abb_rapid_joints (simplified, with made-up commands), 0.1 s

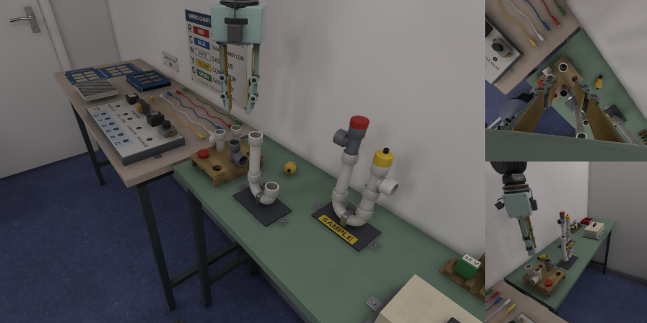R joints -6 53 78 -1 50 -35, 952 96 197, -1 -1 -100, 67 -74 0, 46. Torso joints 225. Camera 512 -493 517, 50 65 -58, 79 -61 1
MoveAbsJ [-6.2,53.1,77.6,-0.8,50.1,-35.3], v10, fine, tool0;
g_MoveTo 45.6;
Set_torso [225.1];

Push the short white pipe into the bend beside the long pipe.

MoveAbsJ [-7.5,55.7,76.1,-0.2,48.1,-36.7], v300, fine, tool0;
